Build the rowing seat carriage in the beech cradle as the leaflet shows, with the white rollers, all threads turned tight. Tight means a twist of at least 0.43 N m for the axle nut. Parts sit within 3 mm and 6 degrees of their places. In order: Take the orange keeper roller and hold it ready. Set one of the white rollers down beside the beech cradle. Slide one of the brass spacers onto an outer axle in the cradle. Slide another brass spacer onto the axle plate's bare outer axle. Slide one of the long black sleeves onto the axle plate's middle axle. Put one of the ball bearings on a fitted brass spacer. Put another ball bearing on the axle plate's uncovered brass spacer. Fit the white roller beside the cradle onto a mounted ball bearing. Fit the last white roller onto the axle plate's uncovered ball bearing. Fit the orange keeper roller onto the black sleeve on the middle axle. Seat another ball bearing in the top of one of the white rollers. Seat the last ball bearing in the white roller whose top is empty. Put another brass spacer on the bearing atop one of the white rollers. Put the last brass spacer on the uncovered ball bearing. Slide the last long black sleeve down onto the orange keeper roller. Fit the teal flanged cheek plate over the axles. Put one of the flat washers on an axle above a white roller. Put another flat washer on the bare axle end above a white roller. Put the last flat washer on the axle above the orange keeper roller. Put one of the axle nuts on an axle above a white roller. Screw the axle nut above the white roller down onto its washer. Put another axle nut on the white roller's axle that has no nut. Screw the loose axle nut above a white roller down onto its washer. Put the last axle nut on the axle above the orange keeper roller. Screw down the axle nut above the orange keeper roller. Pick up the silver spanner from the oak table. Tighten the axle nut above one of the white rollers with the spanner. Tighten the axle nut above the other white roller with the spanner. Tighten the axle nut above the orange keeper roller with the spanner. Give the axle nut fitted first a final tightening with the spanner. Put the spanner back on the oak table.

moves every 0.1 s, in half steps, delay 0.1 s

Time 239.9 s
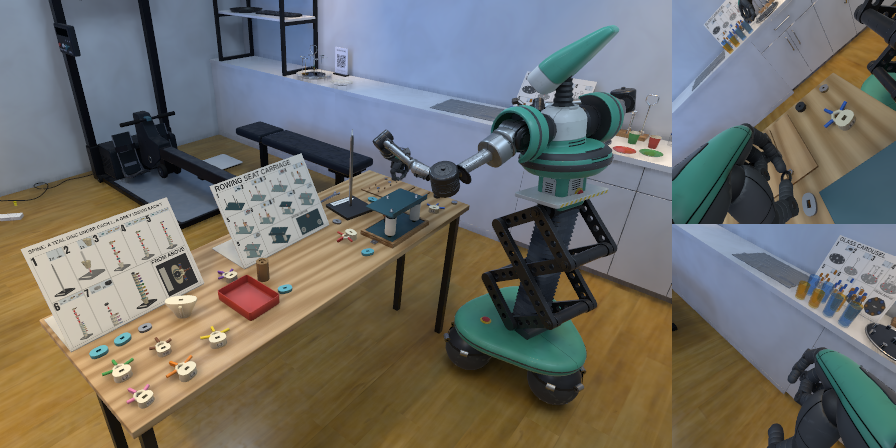C529 R722688821468594512535500593034t516513610i515580610m506544574r490540566l479539560e802624751 L570692695500600501433500426003t518467607i518442608m507455563r490457556l478458551e598657609

L528496397500468498500
L528510393498462500500
L523518409498466500500
L516516439496478498500
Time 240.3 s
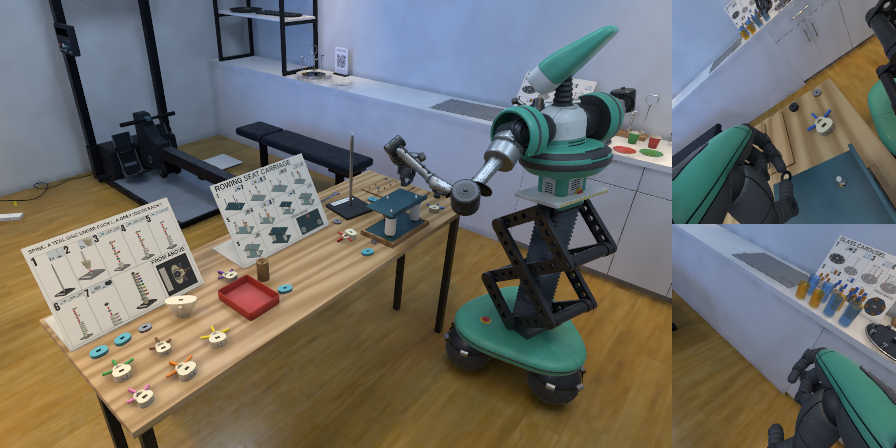C529 R722687821468594512535500593034t516513610i515580610m506544574r490540566l479539560e802624751 L575692675499600501450501413003t518467607i518442608m507455563r490457556l478458551e617668597

L507510472498490498500
hold
hold
hold
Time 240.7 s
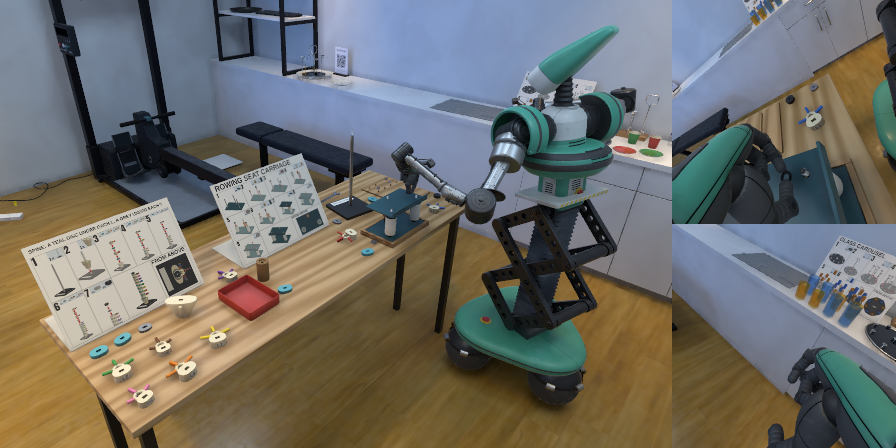C529 R722688821468594512535500593034t516513610i515580610m506544574r490540566l479539560e802624751 L577694670500600500457500410003t518467607i518442608m507455563r490457556l478458551e621670595

L514498492
L526500487
L526506487
L516514493
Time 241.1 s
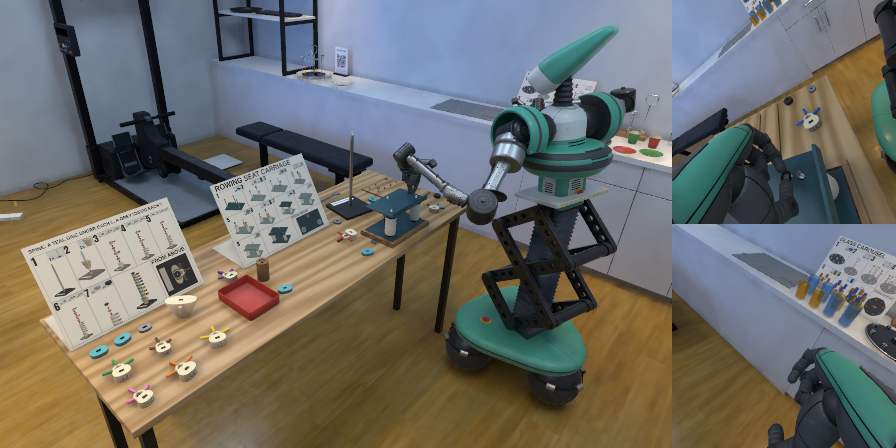C529 R722687821468594512535500593034t516513610i515580610m506544574r490540566l479539560e802624751 L580694668500600500457500410003t518467607i518442608m507455563r490457556l478458551e624671594

L506516498
L502516500
L500514500
L500514500t500495498i501505497
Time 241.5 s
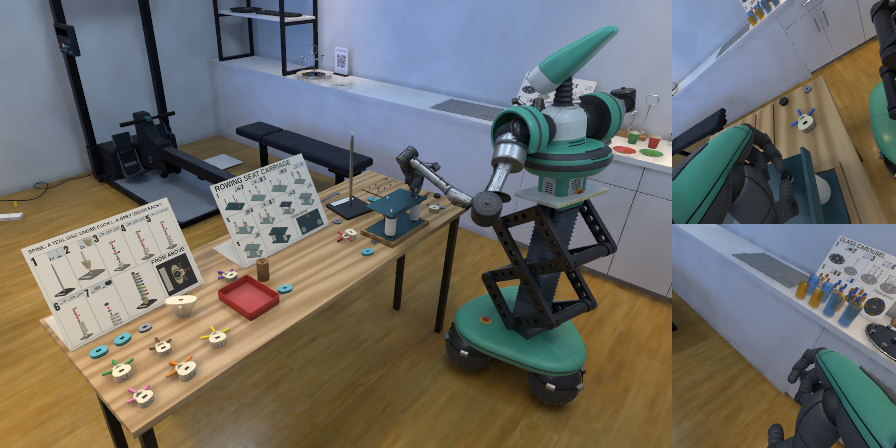C529 R722687821468594512535500593034t516513610i515580610m506544574r490540566l479539560e802624751 L581697668500600500456500410003t518467607i518442608m507455563r490457556l478458551e626672593

Lt500498499i500502499
Lt500501500i500499500
Lt500502500i500498500
Lt500503500i500497500
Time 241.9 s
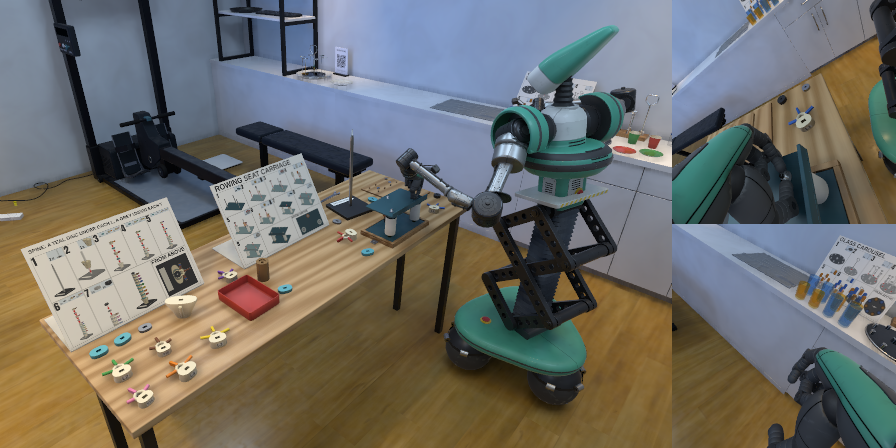C529 R722687821468594512535500593034t516513610i515580610m506544574r490540566l479539560e802624751 L581698668500600500456500410004t518467607i518441608m507455563r490457556l478458551e626672593

Lt500505501i499494500m500501503r500501502l500501502
Lt500503500i499494500m500502507r500501503l500501503
Lm500502507r500500505l501502506
Lm500501507r500500505l500501504
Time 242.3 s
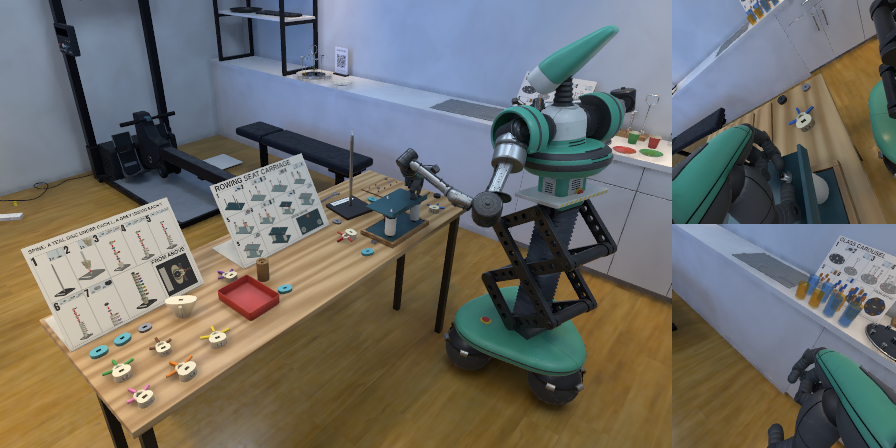C529 R722687821468594512536500593034t516513610i515580610m506544574r490540566l479539560e802624751 L581698668500600500456500410011t518472607i517435608m507457567r490458558l478459553e626672593

Li500500499m500500505r500501503
Lr500500502l500500502
Lr500500502
Lm500499501r500500502
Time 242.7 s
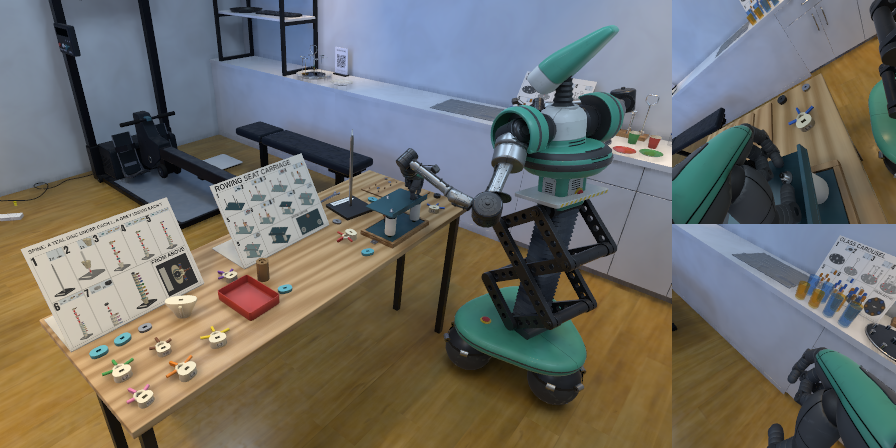C529 R722687821468594512536500593034t516513610i515580610m506544574r490540566l479539560e802624751 L581698668500600500456500410011t518472607i517435608m507457573r490459562l478460557e626672593

Lr500500502l501500502
hold
Lr500501501
Lr500501501l500501501
L500496498
L500480498
L500462504500498500500t500501499i500499500r500500501
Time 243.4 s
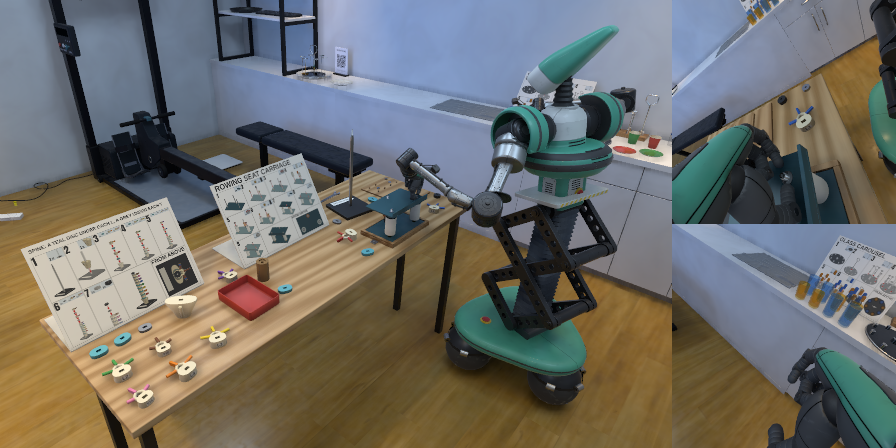C529 R722687821468594512536500593034t516513610i515580610m506544574r490540566l479539560e802624751 L581697667500600500457500410011t518472607i517435607m507456574r490460565l478461560e626672593

L497450522500490500500
L494452544500478500500t500501500
L489476580500460500500
L488504611498446500500
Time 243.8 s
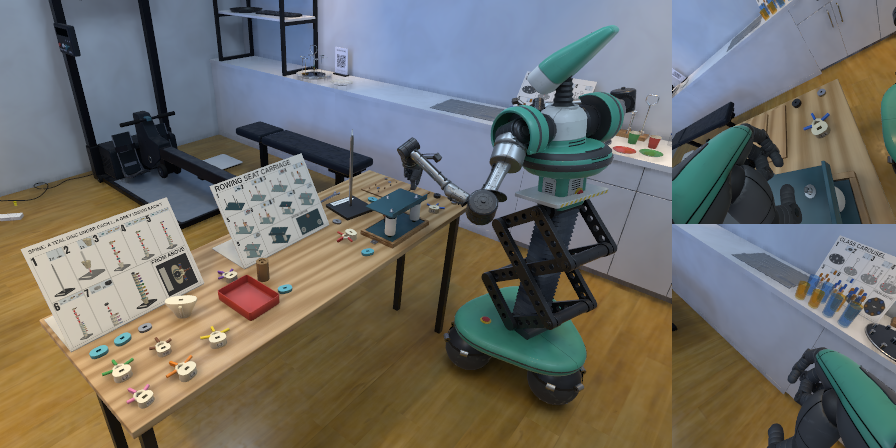C529 R722687821468594512536500593034t516513610i515580610m506544574r490540566l479539560e802624751 L580689676500600500471500404012t518473606i517434607m507456574r490460566l478461560e620671596

L485526627500442500500e451488530
L485536629502444502500e445484538
L482546625502450502500e442486548
L482552623502456502500e442492562
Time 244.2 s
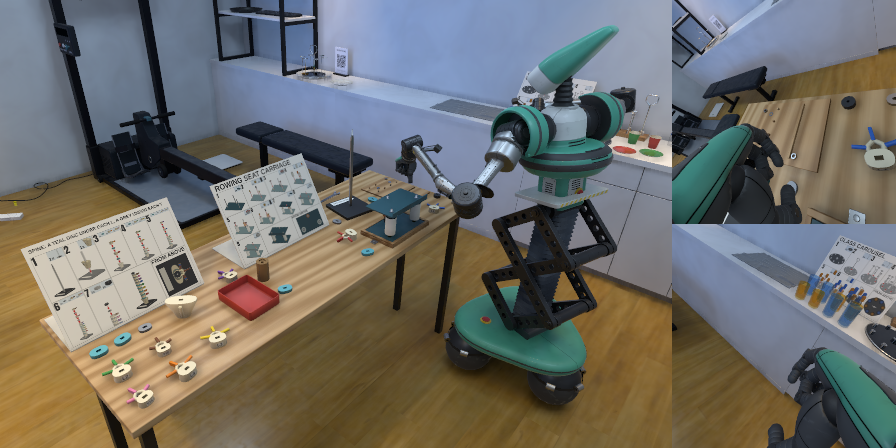C529 R722687821468594512536500593034t516513610i515580610m506544574r490540566l479539560e802624751 L577695702501600499509499400013t518473606i517434607m507456574r490460566l478461560e609667604

L482558621502458502500e453508578
L482558621502458502500e471530595
L484556621502456502500e492552612
L486552625502454504500e511562626
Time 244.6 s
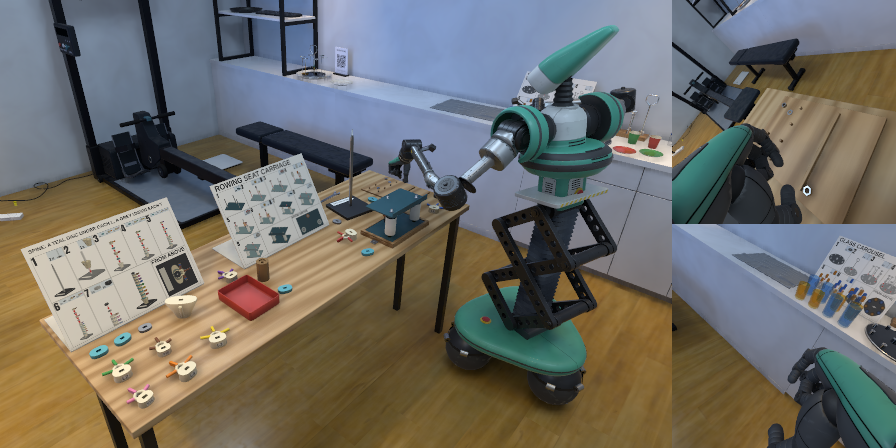C529 R722687821468594512536500593034t516513610i515580610m506544574r490540566l479539560e802624751 L573707726501600499538498408013t518473606i517434607m507456574r490460566l478461560e601672623

L489550628502450504500
R500498500 L491544630502448504500
L493540626502448502500
L494538618500450502500
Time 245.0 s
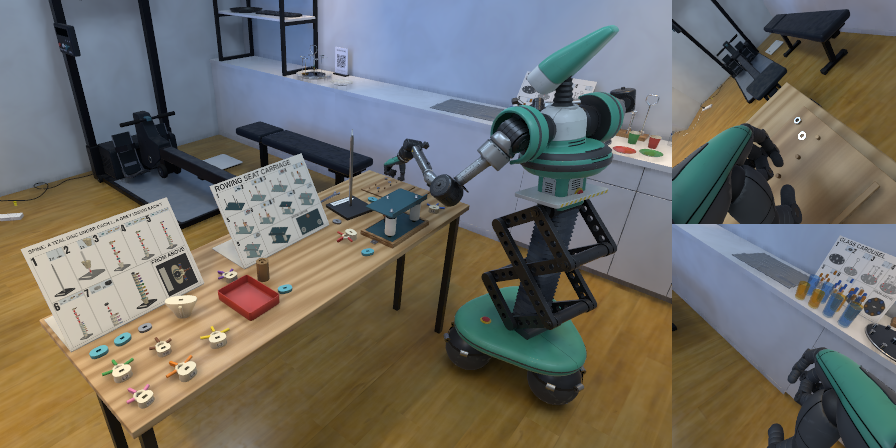C529 R722687821468594512536500593034t516513610i515580610m506544574r490540566l479539560e802624751 L570716752501600500568499427013t518473606i517434607m507456574r490460566l478461560e607681653

L497540588500462504500
L502540554500476504500
L501528522
L502512508
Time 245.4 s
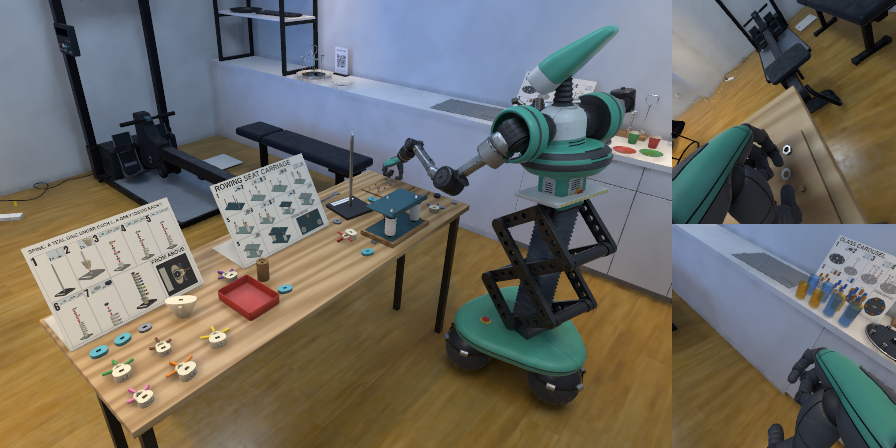C529 R722687821468594512536500593034t516513610i515580610m506544574r490540566l479539560e802624751 L569724765501600499581499442013t518473606i517434607m507456574r490460566l478461560e612681669

hold
hold
hold
hold
L496502498500498500500
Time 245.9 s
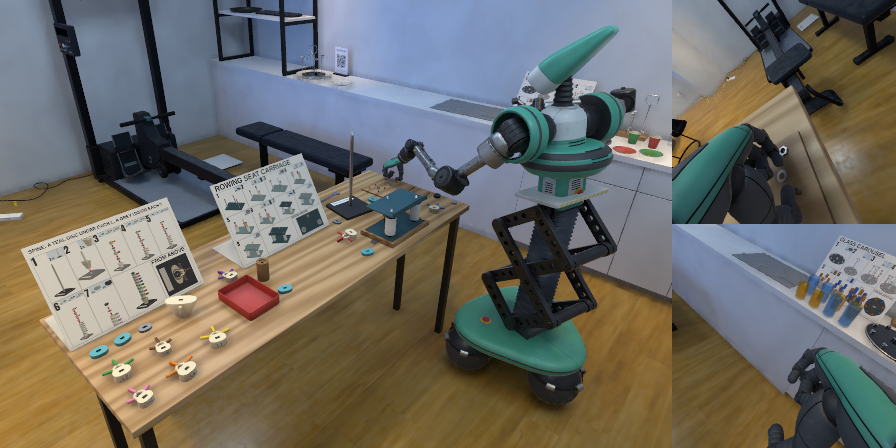C529 R722687821468594512536500593034t516513610i515580610m506544574r490540566l479539560e802624751 L569724765500600500581500442013t518473606i517434607m507456574r490460566l478461560e613681669

L490504496500496500500
L484506497500494500500
L482508497
L486510499502496502500
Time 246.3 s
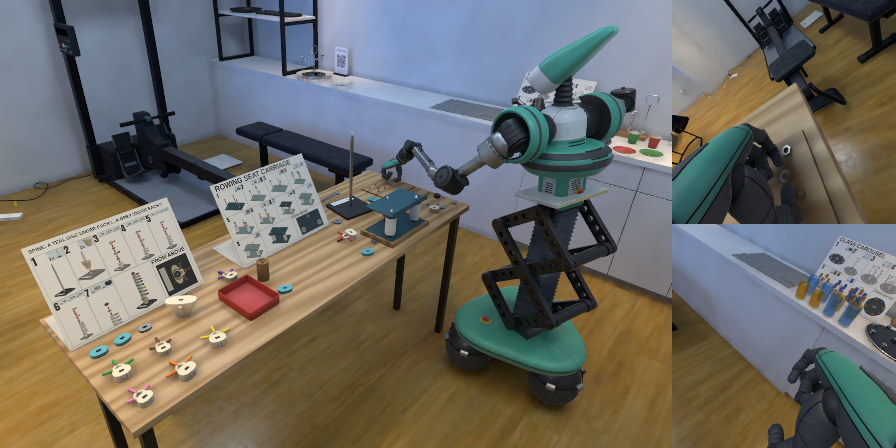C529 R722687821468594512536500593034t516513610i515580610m506544574r490540566l479539560e802624751 L567725765500600500583500444013t518473606i517434607m507456574r490460566l478461560e613680669

L492512498
L500510500
L502506500
hold
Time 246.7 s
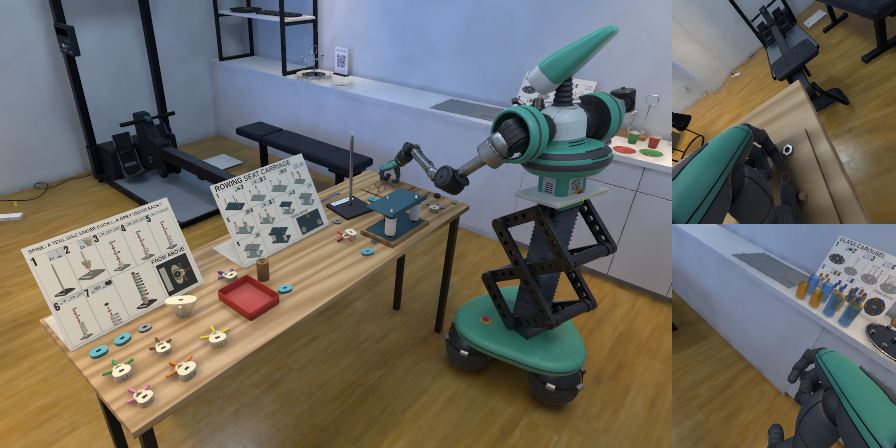C529 R722687821468594512536500593034t516513610i515580610m506544574r490540566l479539560e802624751 L566727765499600501584501445013t518473606i517434607m507456574r490460566l478461560e613681669

L500504498
Lt500495500i501504501
hold
Li500504500
L500502500i500505500
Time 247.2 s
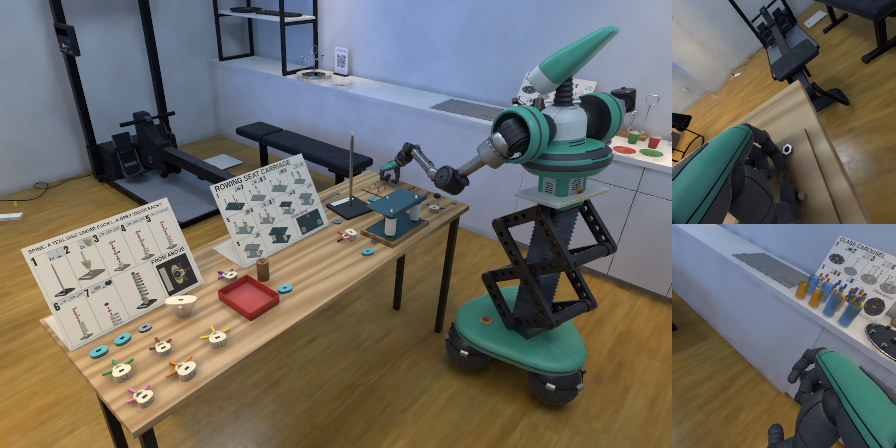C529 R722687821468594512536500593034t516513610i515580610m506544574r490540566l479539560e802624751 L566727765499600501584501445006t518468606i518437607m507456574r490460566l478461560e613681669

Lt500499500
Lt500499500i501504501
Lt500497500i501504501
Lt500497500i501504500
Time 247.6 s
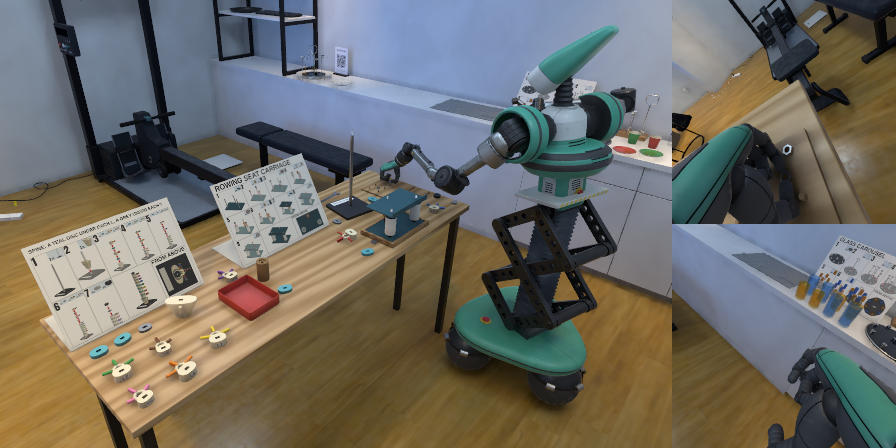C529 R722687821468594512535500593034t516513610i515580610m506544574r490540566l479539560e802624751 L565727765499600501584501445003t518467606i519441608m507456574r490460566l478461560e613681669

L502504500t500500499i500501499
Lt500497498i500503498m500500498r500500498l501499498
Lm500500497r500500497
Li500504498m500500497l501500497
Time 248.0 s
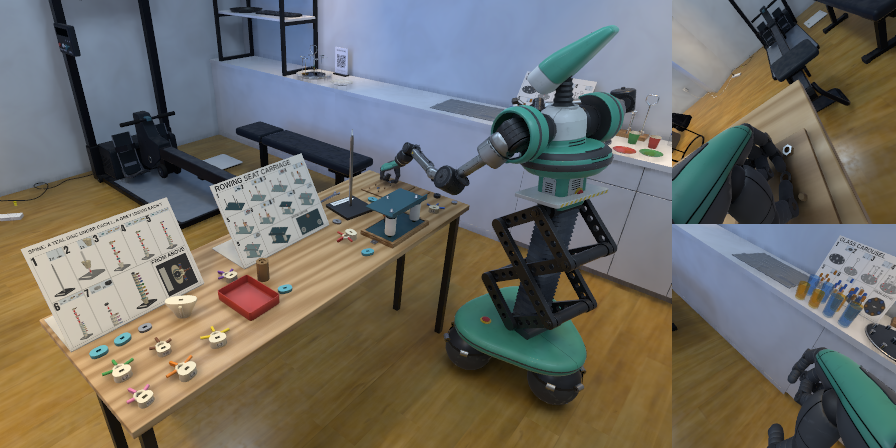C529 R722687821468594512535500593034t516513610i515580610m506544574r490540566l479539560e802624751 L566727765499600501584501445003t517467606i519442608m507456572r490459565l479460558e613681669

Lt501496498m500500497r500500497l500500497
Lm500500497r500500497
Lm500500497r500500497l500500498
L500498498t501494497i501506497m500500497r500500497l501499498
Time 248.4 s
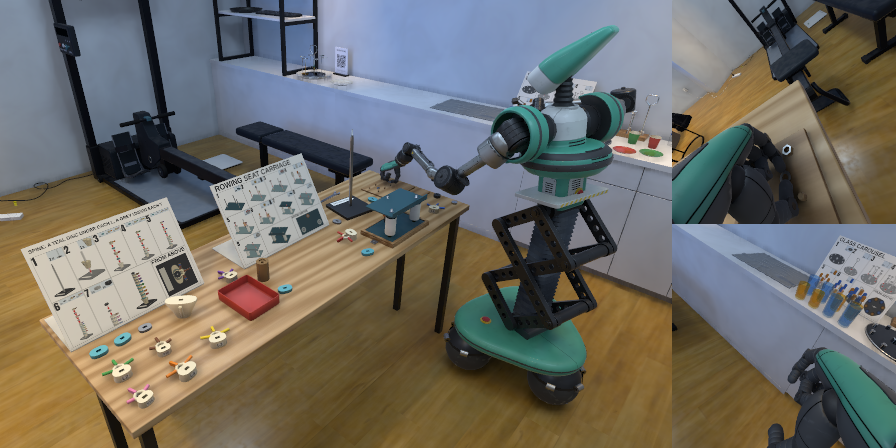C529 R722687821468594512536500593034t516513610i515580610m506544574r490540566l479539560e802624751 L566727765499600501584501445003t518467606i518441608m507456569r490460561l479460555e613681669

L500488498m500500497l501499498
L498472494m500500497r500499497l500499498
L498456488500504500500t500495498i501505499m500500497l500500498
L495452464500508498500t500497498i501503499l500499499
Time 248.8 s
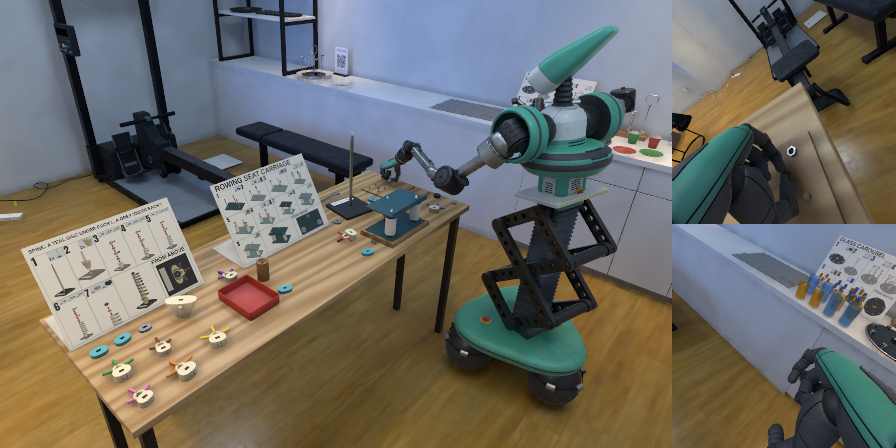C529 R722687821468594512535500593034t516513610i515580610m506544574r490540566l479539560e802624751 L565724764499600501583501445003t518467607i518442608m507456565r490459558l479459553e612680669

L489458430500516498500m499500500r500499500
L484464400498522500500t500496498i501504498m500500501
L482464383498526500500
L481464375500526498500t500495498i500505497m500499500r499499499
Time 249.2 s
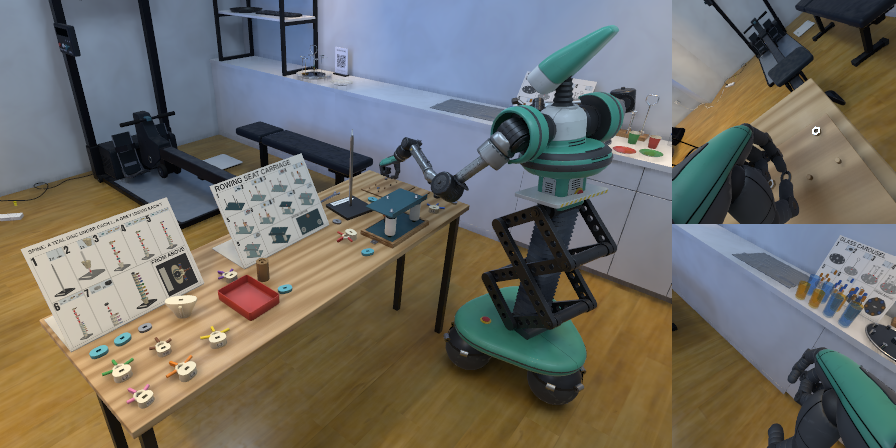C529 R722687821468594512535500594034t516513610i515580610m506544574r490540566l479539560e802624751 L563714746499600500575501433003t518467606i519442608m507456565r490458558l479459552e606681649

L481464371500524498500i500506497m500499499l500500499
L479460373500520498500t500494497m500499498r499499498
L478456377
L474452379498500498500
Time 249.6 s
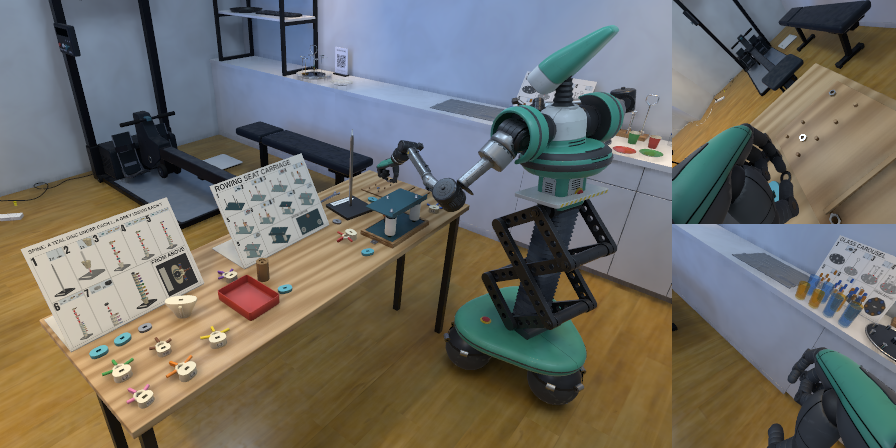C529 R722687821468594512535500594034t516513610i515580610m506544574r490540566l479539560e802624751 L559706720499600501565501424003t518467607i518442608m507455563r489457556l478459552e603674622

L470450381498490498500l500500499
L466446383498480498500
L462442385498468498500
L462444385498462498500
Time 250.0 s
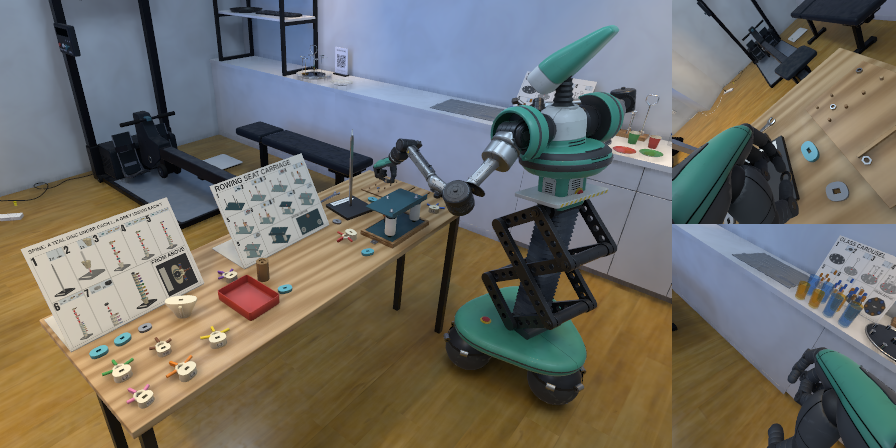C529 R722687821468594512535500593034t516513610i515580610m506544574r490540566l479539560e802624751 L553695696500600501574501433003t518467607i518442608m507455563r489457556l478458551e608670607

L462448383498460498500
L474468381496470498500
L492494380496488500500
L508516394498506500500
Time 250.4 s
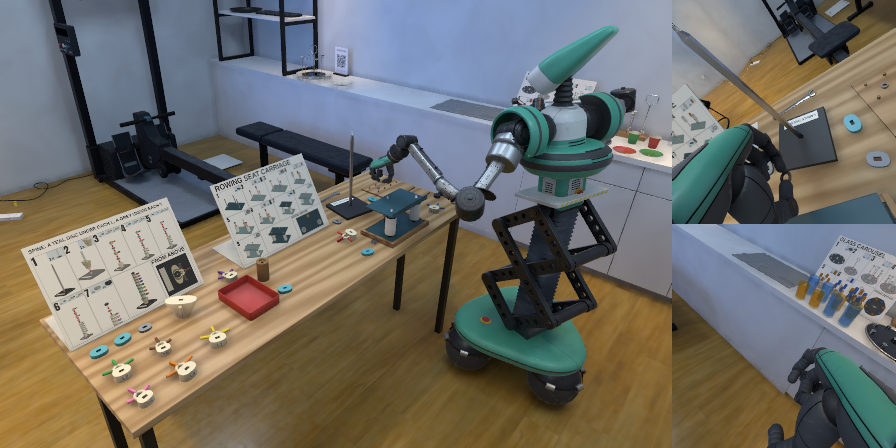C529 R722687821468594512535500593034t516513610i515580610m506544574r490540566l479539560e802624751 L548688676500600500586500449003t518467607i518442608m507455563r489457556l478459551e615672602

L515528419498514500500
L514524451498514498500
L507514478i501507496
hold
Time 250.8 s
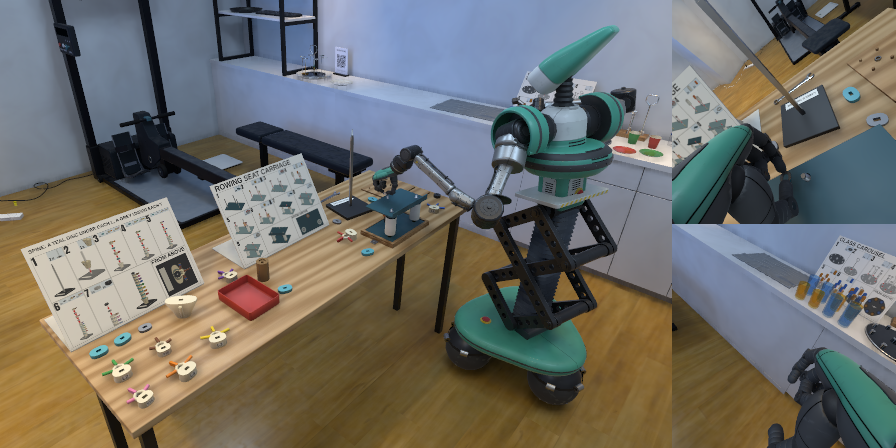C529 R722687821468594512536500593034t516513610i515580610m506544574r490540566l479539560e802624751 L550693661501600499581499441003t518467607i518442608m507455563r489457556l478459551e628675595

hold
hold
L510502512
L519506521
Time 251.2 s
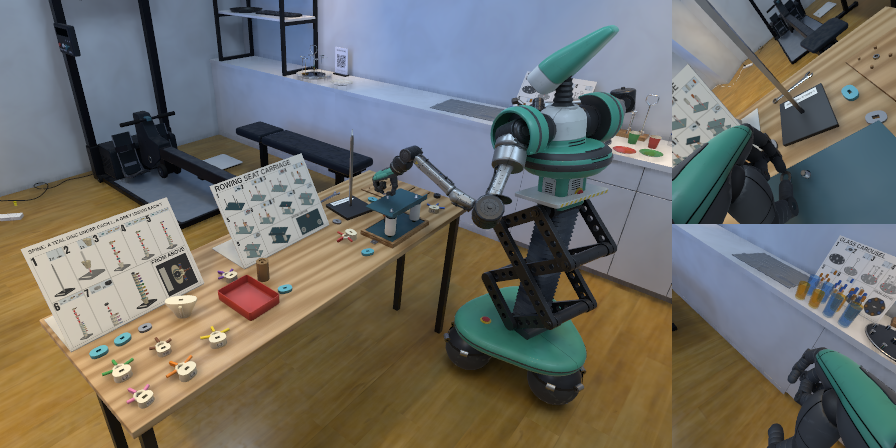C529 R722687821468594512535500593034t516513610i515580610m506544574r490540566l479539560e802624751 L551693662501600499581499442003t518467607i518442608m507455563r489457556l478459551e628675595

L517510519
L508514512
L504516504
L502516500
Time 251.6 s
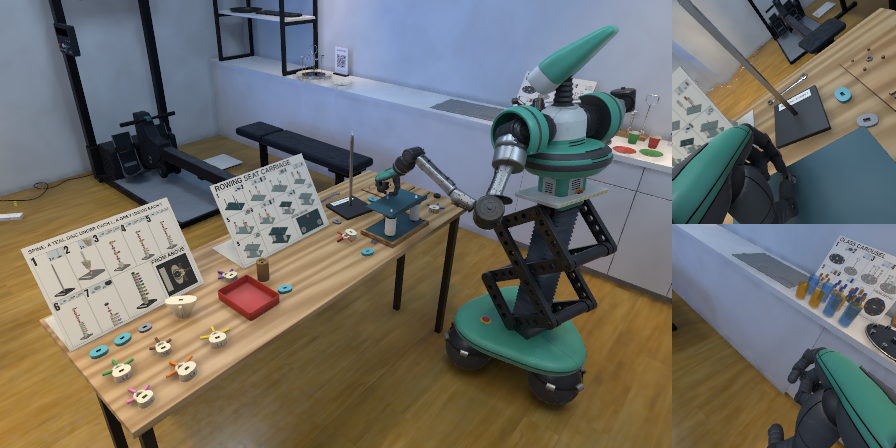C529 R722687821468594512535500593034t516513610i515580610m506544574r490540566l479539560e802624751 L553696665501600499581499442003t518467607i518442608m507455563r489457556l478459551e629676596

L500516500
L500514500t500495497i501505497
L500508500t500498499i500502499
Lt500501500i500499500
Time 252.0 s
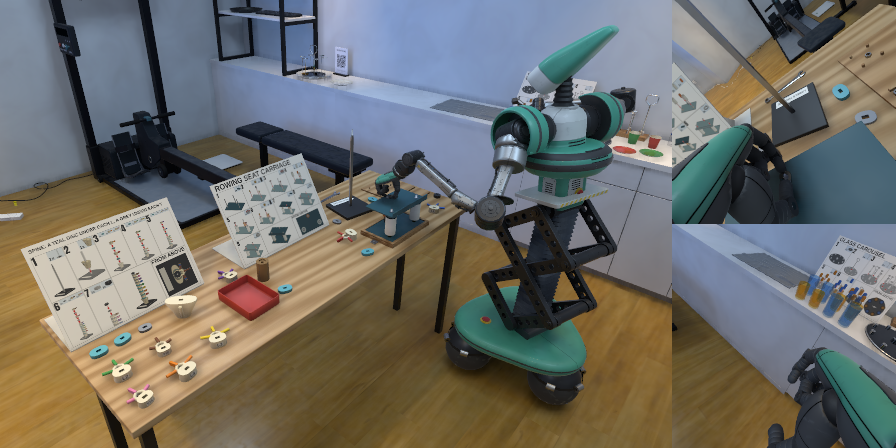C529 R722687821468594512535500593034t516513610i515580610m506544574r490540566l479539560e802624751 L553699665501600499581499442003t517467607i518442608m507455563r489457556l478459551e630677596

Lt500502500
Lt500503500i500497500
Lt500503500
Lt500505500i499494500m500501502r500501501l500501501
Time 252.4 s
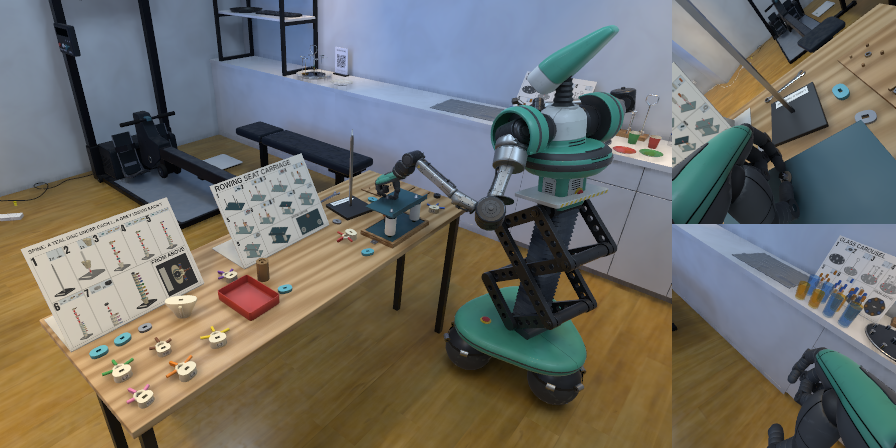C529 R722687821468594512536500593034t516513610i515580610m506544574r490540566l479539560e802624751 L553699665501600499581499442007t517470607i518439608m507455563r489457556l478459551e630677596

Lt500502500i499495500m500501505r500502504
Lm500502507r500501504l500501504
Lm500501507r500501507l501501503
Lm500500506l501501506
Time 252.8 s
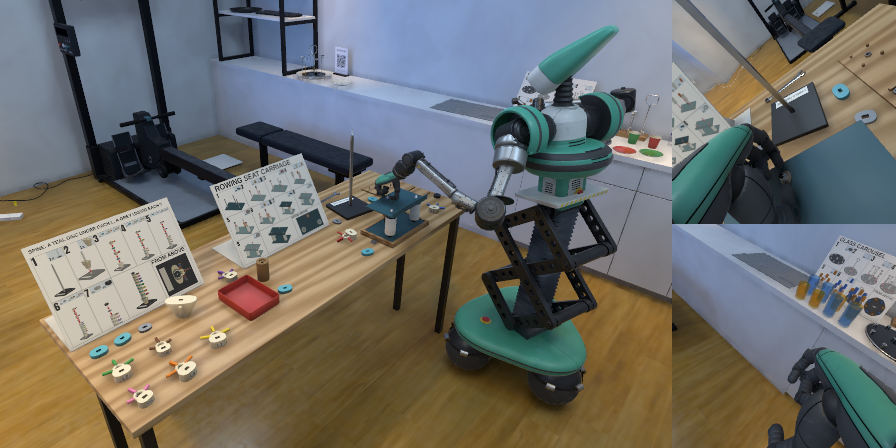C529 R722687821468594512536500593034t516513610i515580610m506544574r490540566l479539560e802624751 L553699665501600499581499442011t517472607i517435608m507457569r490459560l478460553e630677596

Lr500501505
hold
Ll500500502
hold
Lm500500501l501500501
hold
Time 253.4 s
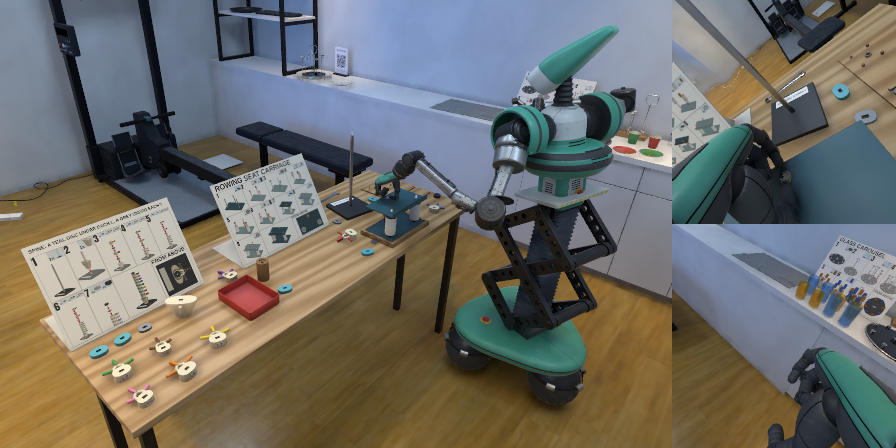C529 R722687821468594512536500593034t516513610i515580610m506544574r490540566l479539560e802624751 L553698665501600499581499442011t517472607i517434608m507456574r490460566l479461559e630677596

L500496500
L500480500
L500462504
L507450518500508500500
L515448539500520500500
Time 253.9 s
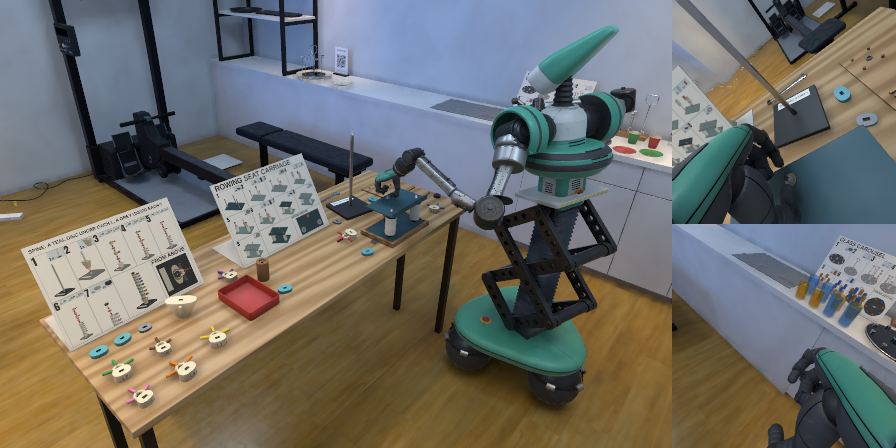C529 R722687821468594512536500593034t516513610i515580610m506544574r490540566l479539560e802624751 L553694666501600499581499441011t517472607i517434608m507456574r490460566l479461559e627676596

L529468575500538500500
L540494605502550500500
L544512620502548500500
L544518624502540500500
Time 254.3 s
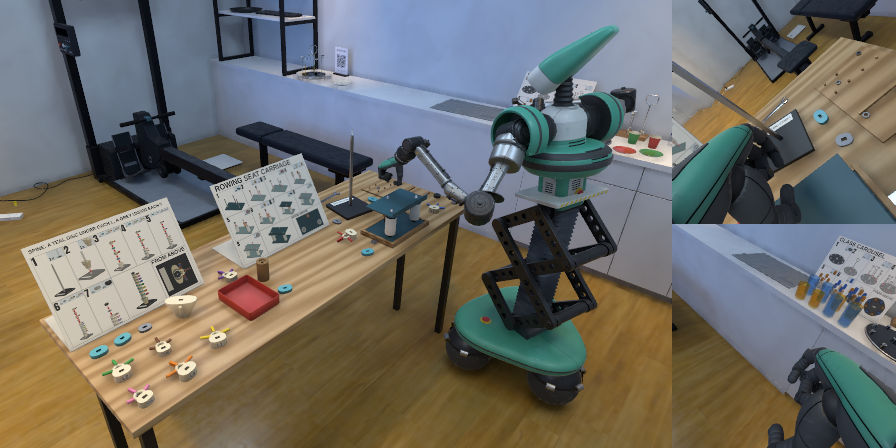C529 R722687821468594512536500593034t516513610i515580610m506544574r490540566l479539560e802624751 L559688679500600499565499424011t517472607i517434608m507456574r490460566l479461559e620673599

L544522624502526500500e435472540
L540526625e436474550
L535530625502498502500e438482566
L525536625502488502500e449502588
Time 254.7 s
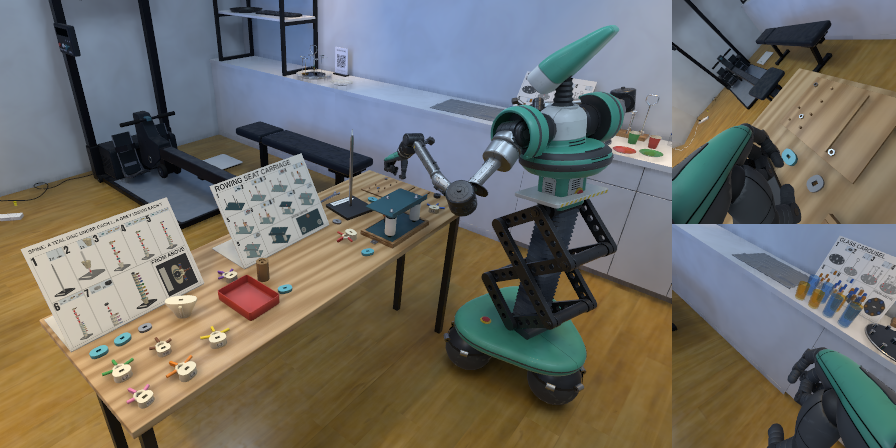C529 R722687821468594512536500593034t516513610i515580610m506544574r490540566l479539560e802624751 L568694707500600499549499413011t517472607i517434608m507456574r490460566l479461559e603667611

L511542626504480500500e470528607
L499546626504474500500e494548624
L495548626504470500500
L493548628502468502500
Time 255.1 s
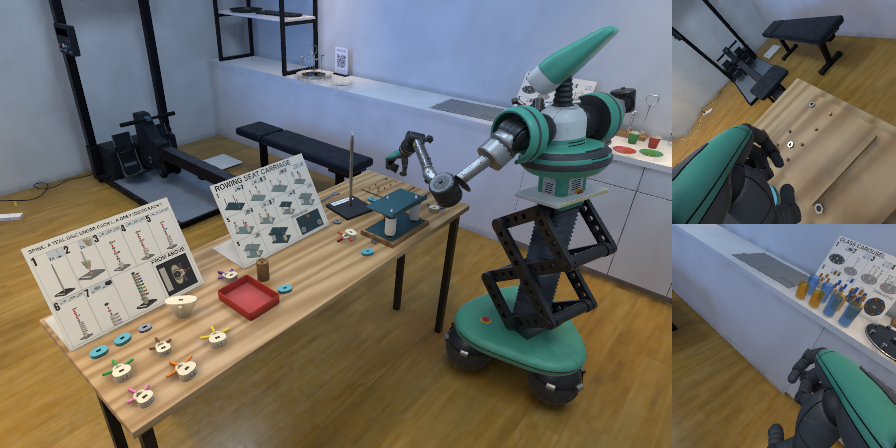C529 R722687821468594512536500593034t516513610i515580610m506544574r490540566l479539560e802624751 L569702733501600499561499421011t517472607i517434608m507456574r490460566l479461559e600674635

L493550628502466502500
L491550626502466504500
L490548622502468504500
L492546612502470504500
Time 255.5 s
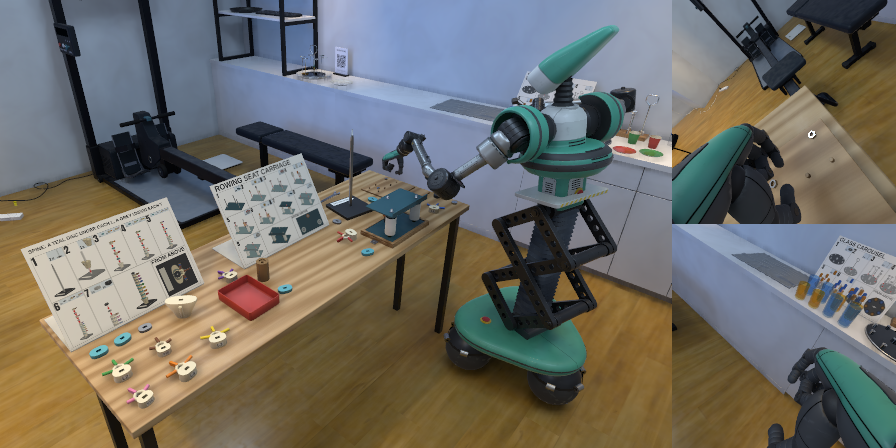C529 R722687821468594512536500593034t516513610i515580610m506544574r490540566l479539560e802624751 L567713758501600499578499438011t517472607i517434608m507456574r490460566l479461559e607677664

L497546584502478504500
L500544550502486502500
L501530522
L500512508
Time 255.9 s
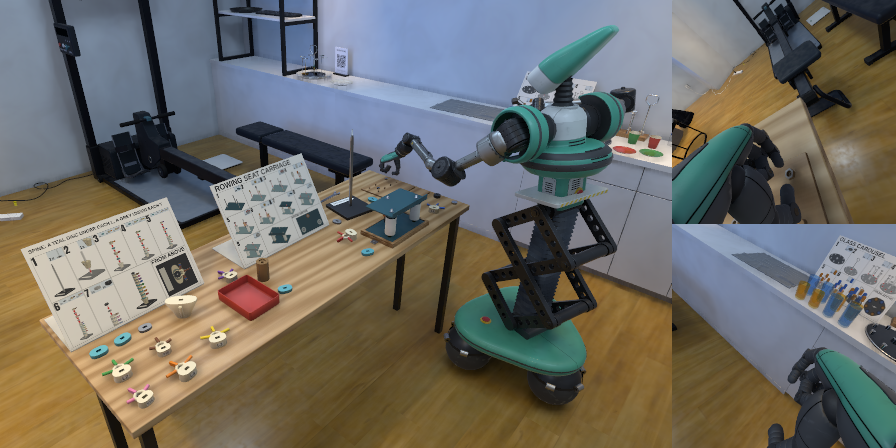C529 R722687821468594512536500593034t516513610i515580610m506544574r490540566l479539560e802624751 L566722773501600499586499449011t517472607i517434608m507456574r490460566l479461559e612674678

hold
hold
hold
hold
L500500500
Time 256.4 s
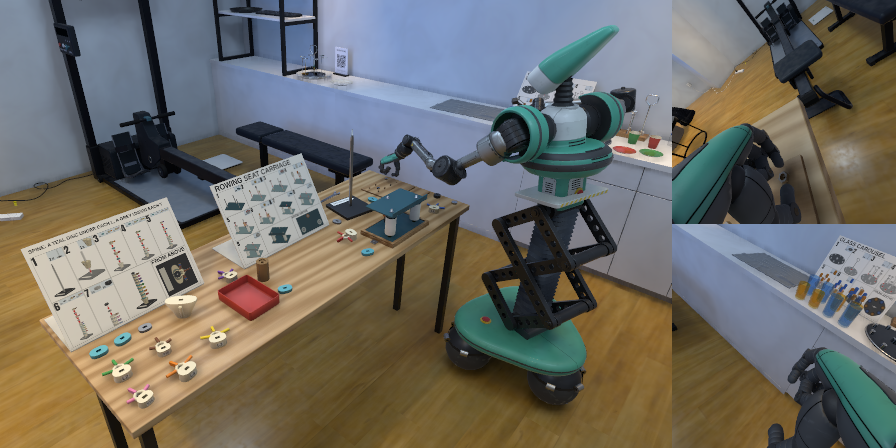C529 R722687821468594512536500593034t516513610i515580610m506544574r490540566l479539560e802624751 L566722773500600500586500449011t517472607i517434608m507456574r490460566l479461559e612674679

L500500502
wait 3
L496502498
L490506494500502500500
L484510493500504500500
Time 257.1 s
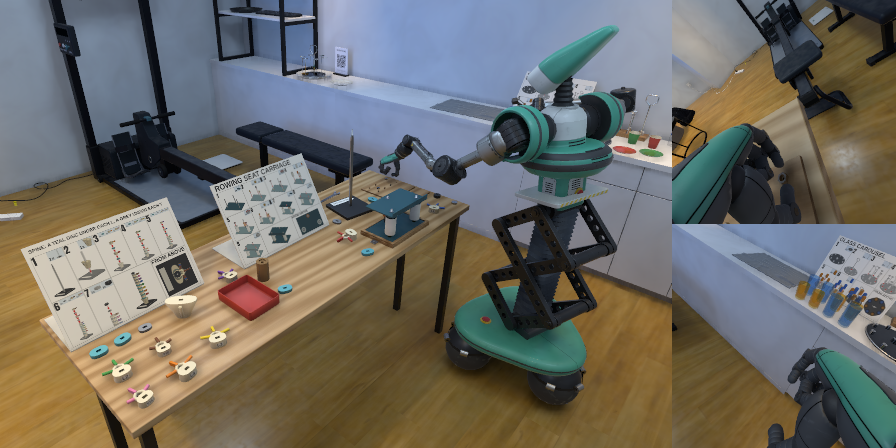C529 R722687821468594512536500593034t516513610i515580610m506544574r490540566l479539560e802624751 L565723773500600500586500449011t517472607i517434608m507456574r490460566l479461559e612674679

L482510493500504500500
L486512495
L492516496500502502500
L498516498
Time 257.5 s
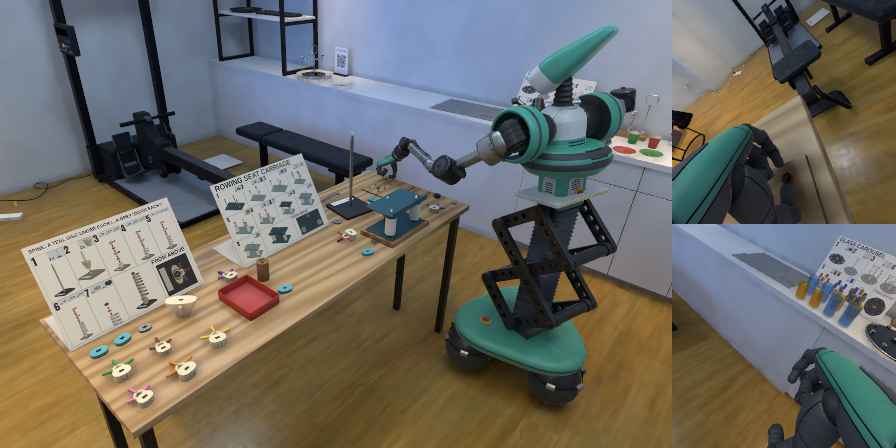C529 R722687821468594512536500593034t516513610i515580610m506544574r490540566l479539560e802624751 L562725772500600500585500447011t517472607i517434608m507456574r490460566l479461559e612674678

L500508500
L500504500
hold
Lt500495500i501505500
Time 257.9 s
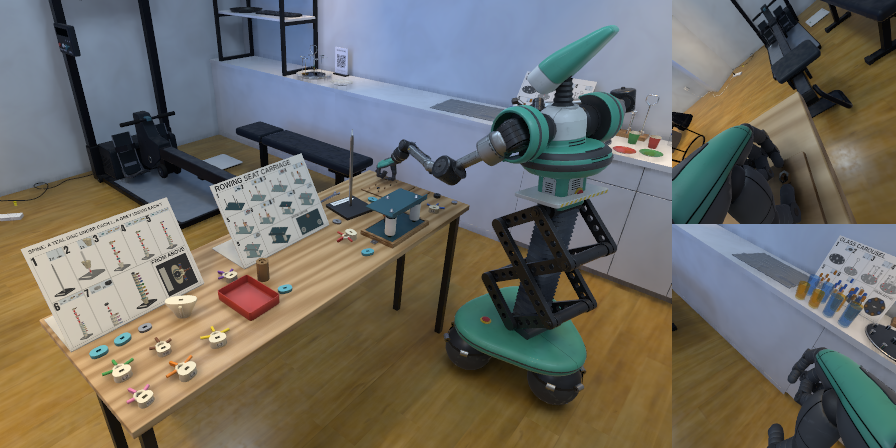C529 R722687821468594512536500593034t516513610i515580610m506544574r490540566l479539560e802624751 L562727772499600500584501446011t517472607i517434608m507456574r490460566l479461559e612674678

hold
Li500505500
Lt500498500i500505500
Li500505500
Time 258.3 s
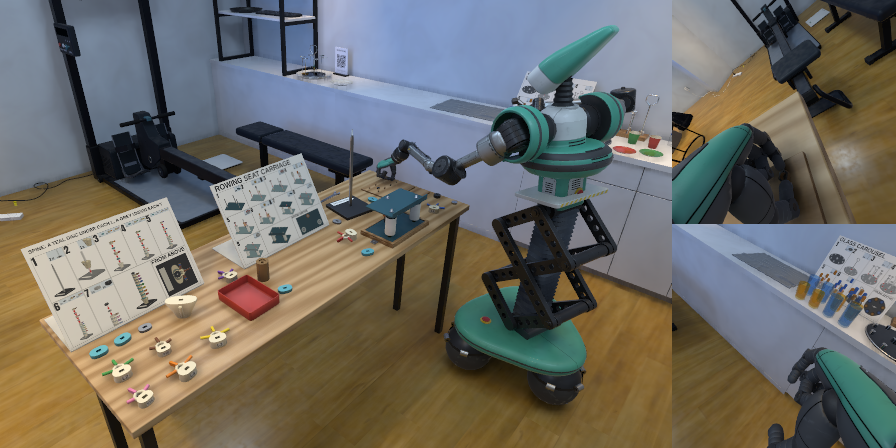C529 R722687821468594512536500593034t516513610i515580610m506544574r490540566l479539560e802624751 L562727772499600500584501446004t517467607i518440608m507456574r490460566l479461559e612674678

L500502500t500498500i501505500
Lt500501499i500501499m500500499
Lt500499498i500501499m500500497r500499497l500500498
Lr500500497
